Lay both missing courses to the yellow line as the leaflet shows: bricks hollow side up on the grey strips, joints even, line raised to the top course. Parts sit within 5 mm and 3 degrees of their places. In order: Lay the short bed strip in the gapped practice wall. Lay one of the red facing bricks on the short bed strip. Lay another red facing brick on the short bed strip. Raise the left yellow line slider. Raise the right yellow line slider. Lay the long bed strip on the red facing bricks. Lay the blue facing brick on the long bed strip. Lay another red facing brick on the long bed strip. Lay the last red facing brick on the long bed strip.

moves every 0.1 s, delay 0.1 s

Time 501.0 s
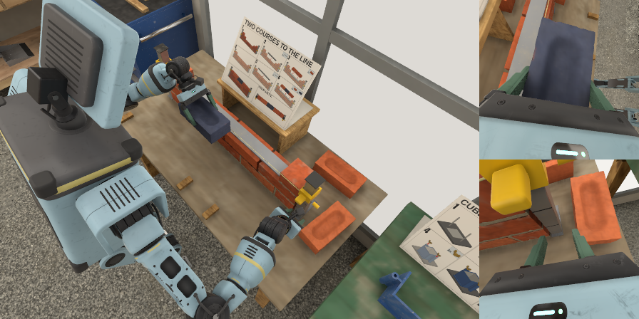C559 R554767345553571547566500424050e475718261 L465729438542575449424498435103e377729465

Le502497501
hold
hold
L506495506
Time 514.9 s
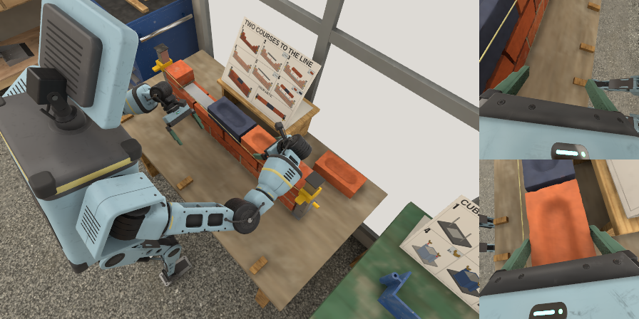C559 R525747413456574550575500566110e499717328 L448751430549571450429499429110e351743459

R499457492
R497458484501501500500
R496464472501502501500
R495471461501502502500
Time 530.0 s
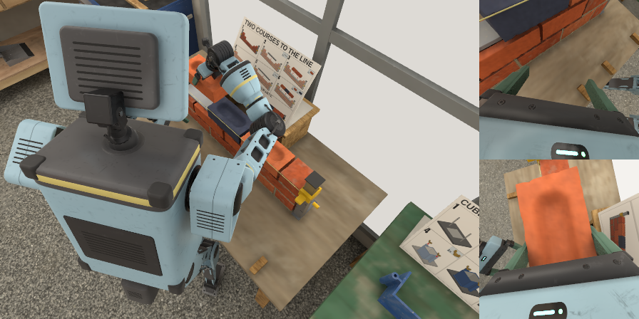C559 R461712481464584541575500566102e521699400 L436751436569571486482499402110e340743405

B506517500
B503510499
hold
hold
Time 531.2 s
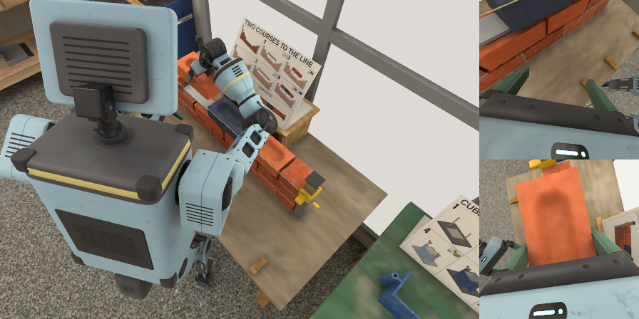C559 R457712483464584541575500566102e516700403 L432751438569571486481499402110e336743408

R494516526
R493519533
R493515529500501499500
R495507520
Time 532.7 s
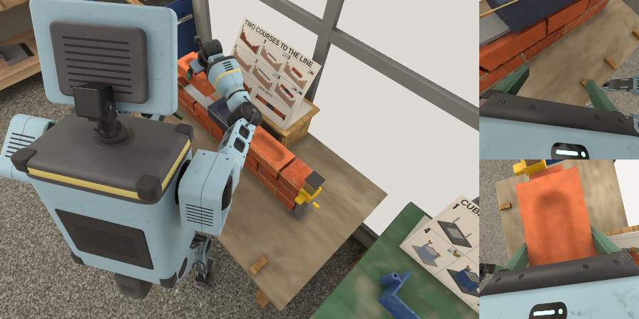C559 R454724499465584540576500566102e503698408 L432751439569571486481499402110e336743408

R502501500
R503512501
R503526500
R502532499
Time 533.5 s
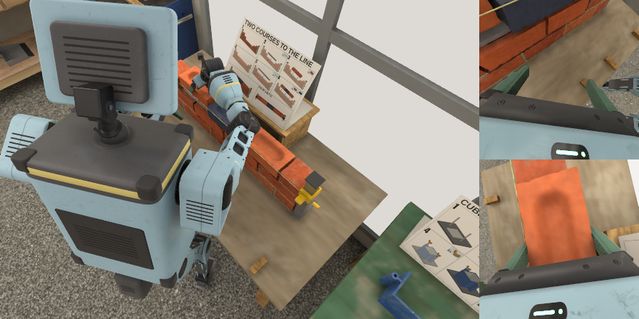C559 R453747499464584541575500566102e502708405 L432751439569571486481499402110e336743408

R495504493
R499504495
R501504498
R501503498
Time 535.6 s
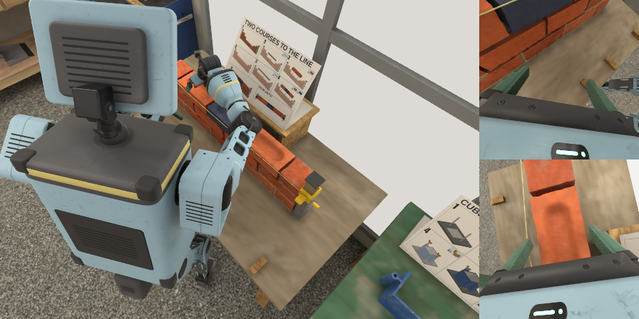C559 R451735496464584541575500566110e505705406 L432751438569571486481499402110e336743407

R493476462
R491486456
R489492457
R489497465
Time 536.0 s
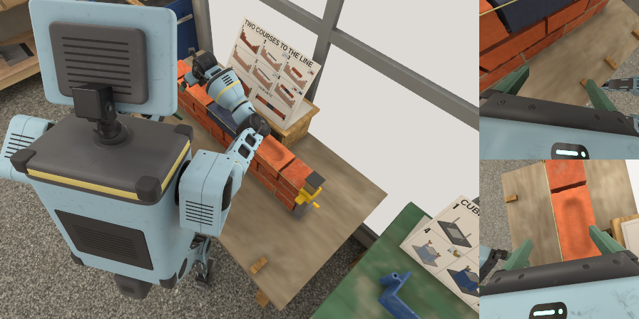C559 R448726482464584541575499566110e512707402 L432751438569571486481499402110e336743407

R491500476
R495501489
hold
hold
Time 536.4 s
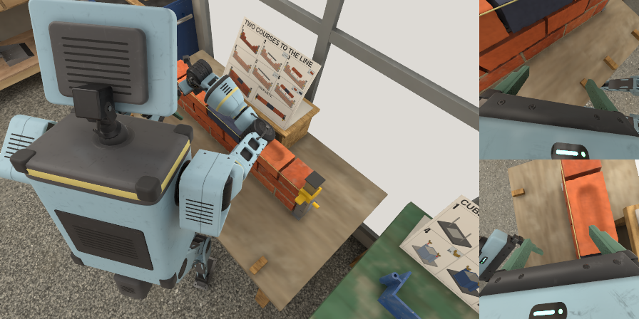C559 R444726472464584541575500566110e515710399 L432751438569571486481499402110e336743408

R500500500
hold
R501501500
R501502500
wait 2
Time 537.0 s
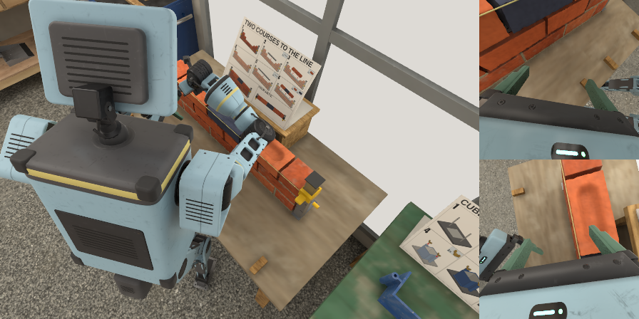C559 R445726471464584541575500566110e515710399 L432751438569571486481499402110e336743408

hold
R505493502
R511485504
R516473505
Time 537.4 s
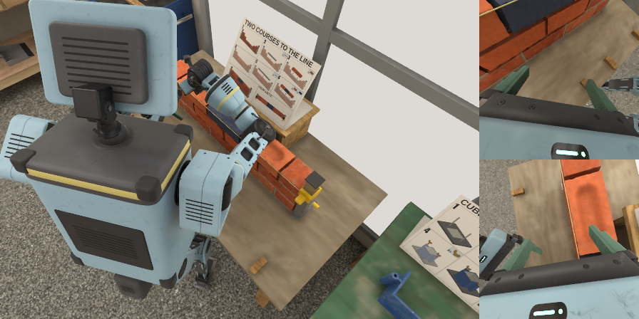C559 R446724472464584541575500566110e516709399 L432751438569571486481499402110e336743408

R516465501
R505463488
R492470476
R487480475e497497503
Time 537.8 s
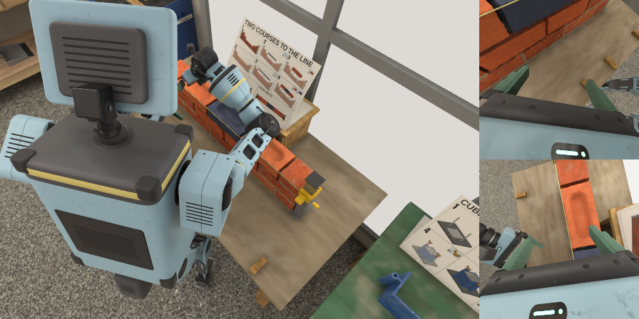C559 R450710469464584541575500566110e519703400 L432751438569571486481499402110e336743408

R489489481
R493496490
hold
hold
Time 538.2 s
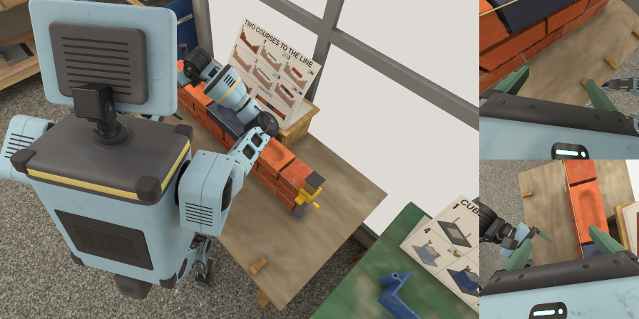C559 R446706462464584541575500566110e518702401 L432751438569571486481499402110e336743408

hold
hold
hold
hold
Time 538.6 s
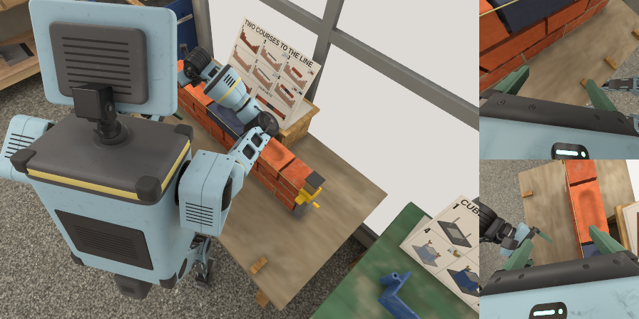C559 R446706463464584541575500566110e518702401 L432751438569571486481499402110e336743408

hold
hold
hold
hold
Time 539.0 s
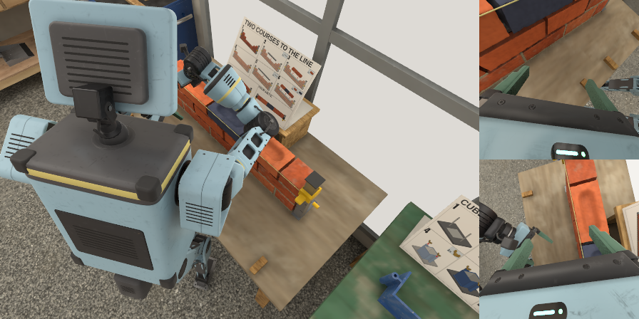C559 R446706463464584541575500566110e518702401 L432751438569571486481499402110e336743408

done
